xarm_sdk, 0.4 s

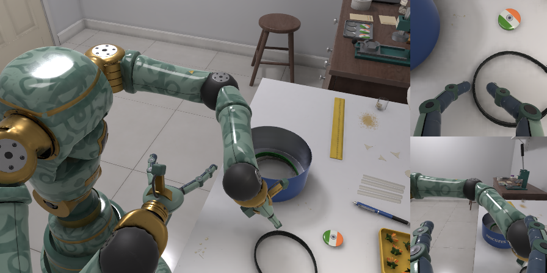R 362 -92 1051, -4 100 -7, 100 5 7, 83, tips 0 -50 96, 0 49 97. L 510 28 830, 37 35 -86, 68 -73 0, 14, tips 0 13 96, 0 -12 97. Camera 525 -439 1436, -26 71 -65, 94 34 0
right.set_servo_cartesian([362.4, -92.4, 1050.9, 136.1, -84.5, 136.4])
right.set_gripper_position(850)
right.move_thumb(0.0, -49.5, 96.4)
right.move_index(0.0, 49.0, 96.9)
left.set_servo_cartesian([510.1, 27.7, 829.9, -179.8, -30.3, 42.7])
left.set_gripper_position(145)
left.move_thumb(0.0, 12.8, 96.2)
left.move_index(0.0, -12.3, 96.6)

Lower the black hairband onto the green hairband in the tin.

right.set_servo_cartesian([362.4, -92.6, 1050.9, 136.2, -84.4, 136.4])
left.set_servo_cartesian([505.7, 32.3, 789.6, -180.0, -29.6, 42.9])
left.set_gripper_position(265)
left.move_thumb(0.0, 18.8, 96.2)
left.move_index(0.0, -18.3, 96.6)
